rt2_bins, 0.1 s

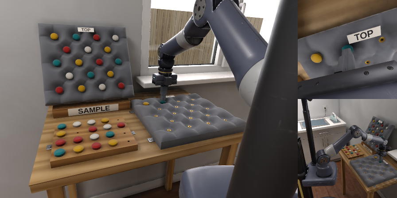R 643 181 35, 0 0 -100, 37 -93 0, 0. Base. Camera -195 273 359, 93 -2 -37, -1 -100 5

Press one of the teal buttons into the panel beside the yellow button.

0 121 133 132 129 128 128 166 128 128 128
